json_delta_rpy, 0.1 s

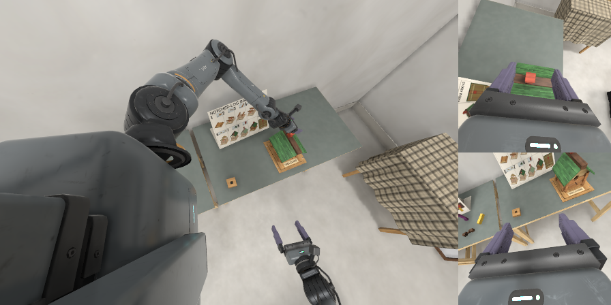R 396 -29 334, -8 81 -58, 100 6 -5, 94. L 585 463 303, 73 17 -66, 25 -97 3, 73. Base. Camera 166 56 1042, 4 36 -93, 99 -11 0

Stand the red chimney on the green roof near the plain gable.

{"left": {"position": {"x": -7.3, "y": -2.1, "z": 9.7}, "grip": 1.00}}
